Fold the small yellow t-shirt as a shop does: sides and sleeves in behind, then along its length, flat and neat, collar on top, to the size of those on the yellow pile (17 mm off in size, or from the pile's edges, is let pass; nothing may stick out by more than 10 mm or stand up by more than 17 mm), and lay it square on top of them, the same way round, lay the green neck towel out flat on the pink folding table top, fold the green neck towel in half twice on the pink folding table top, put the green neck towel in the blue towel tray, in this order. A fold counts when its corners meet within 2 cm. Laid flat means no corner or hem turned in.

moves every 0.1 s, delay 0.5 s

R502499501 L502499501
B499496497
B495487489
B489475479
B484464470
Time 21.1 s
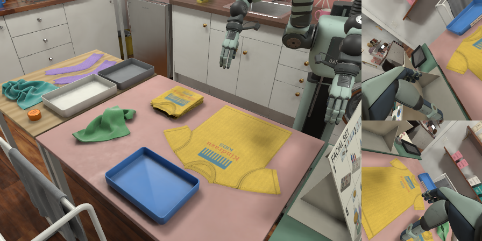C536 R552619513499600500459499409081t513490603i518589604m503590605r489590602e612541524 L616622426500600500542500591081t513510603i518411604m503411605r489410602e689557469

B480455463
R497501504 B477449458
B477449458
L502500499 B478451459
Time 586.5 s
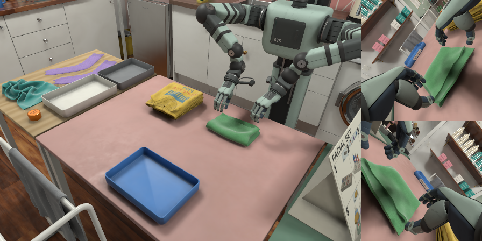C536 R548668501481593469451464420056t513504605i517571606m503574605r489573602e530589575 L579664478485598491583517553033t512483604i518438605m503438605r489437602e663585473

Rt500509499i500494499m500497499
R501500501t500501500i500499500m500499500
R502502501500501500500t500499500i500502500m500501500
R503505501501502499500m500502500
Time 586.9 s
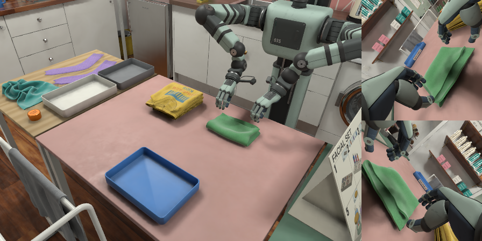C536 R549667503480593468451463421045t513510605i517567605m503568605r489567602e530590576 L579664478485598491583517553033t512483604i518438605m503438605r489437602e663585474

R503507500t500497500i500503500r500501500
R504508500502501499500
R504509500502501499500m500501500
R503509500501502499500t500499500i500501500r500501500
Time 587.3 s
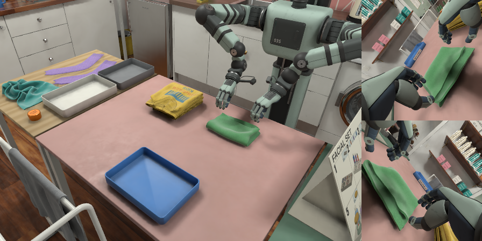C536 R550667503480593468451463421038t513514604i517564605m503565605r489567602e530591575 L579664478485598491583517553033t512483604i518438605m503438605r489437602e663585474

R502510501
R502509501
R501509501
R501509501
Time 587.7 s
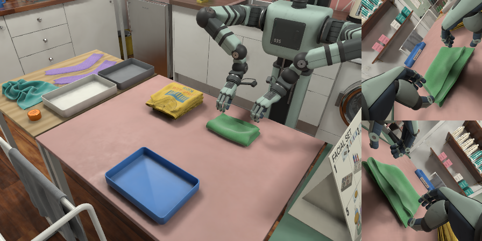C536 R551670503481594471449465421042t513512604i517567605m503567605r489567602e531593573 L579664477485598491583517553033t512483604i518438605m503438605r489437602e663585474

R501508502
R501506501
hold
hold
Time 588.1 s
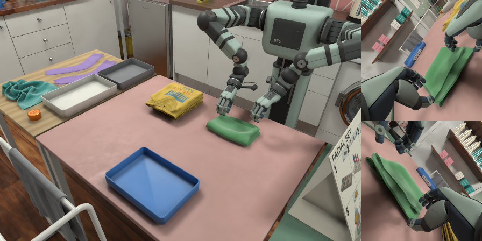C536 R551676503481594472448466422044t512511604i517567605m503567605r489568602e532596571 L579664478485598491583517553033t512483604i518438605m503438605r489437602e663585474

Rt500499500
hold
Rt500501500i500498500m500499500r500498500
R500500500t500504500r500495500
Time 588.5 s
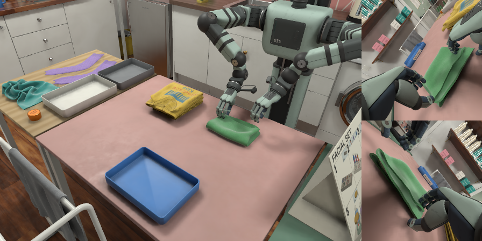C536 R551678503481594472448466422043t512512604i517567605m503567605r489568602e532597570 L579664478485598491583517553033t512483604i518438605m503438605r489437602e663585474

R499500499t501508500i500496500m500498500r500494500
Rt501513498i500493499m500496499
R500499499t501510499m500496500r500496500
R500498499t500511498i500492499m500495500r500496500
R500498499t500509498i500493499m500495500r500496500
R500498499501500499500t500508498i500493499m500495499r500496500
R500499500503500498500i500494499m500495499r500496500
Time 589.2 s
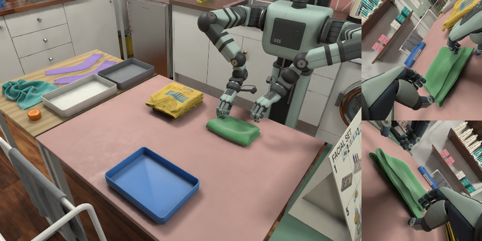C536 R551679502481594472448466422036t513516604i517565605m503566605r489563602e533597570 L579664478485598491583517553033t512483604i518438605m503438605r489437602e663585474

R499498499505500497500t500503500r500496500
R499497499506500496500i500497500
R499497499506500496500t500503500i500497500m500497500r500497500
R499497499505500497500t500504499i500496499m500497500e499499502
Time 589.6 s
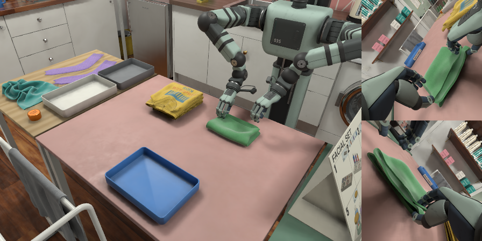C536 R551678501481594472448466422019t513527603i517558604m503561605r489559602e533596570 L579664478485598491583517553033t512483604i518438605m503438605r489437602e663585474

R499498499503500498500t500505499i500495499m500496500r500497500
Rt500505499
R500499500499500501500i500495500m500497500r500498500
R500499499498500502500t500505498i500495499r500498500
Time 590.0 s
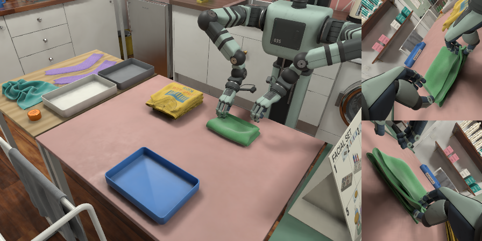C536 R550678501486596478446474420011t514531602i517554604m503557604r489555602e533595570 L579664477485598491583517553033t512483604i518438605m503438605r489437602e663585474

R500499499498500501500t500506498i500494498m500497499r500497500
R500499500497500501500i500494498m500496499
R500499501497500502500
R500499501497500503500
